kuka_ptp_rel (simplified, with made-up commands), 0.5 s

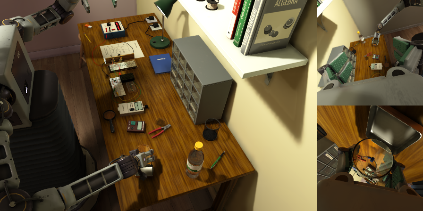R joints 42 77 -66 105 -73 33 101, 568 -313 55, 42 57 -71, -91 21 -37, 71. L joints 69 53 -23 110 -63 86 -18, 484 160 569, 18 -83 -52, -98 -19 -3, 112. Torso joints 308. Camera 452 -966 1128, 18 66 -73, 97 -24 2

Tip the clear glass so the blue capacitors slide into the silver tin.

R: PTP_REL {A1 -1.47, A2 0.22, A3 0.98, A4 -0.81, A5 5.25, A6 -0.59, A7 -4.60}
R: GRIP(54.7)
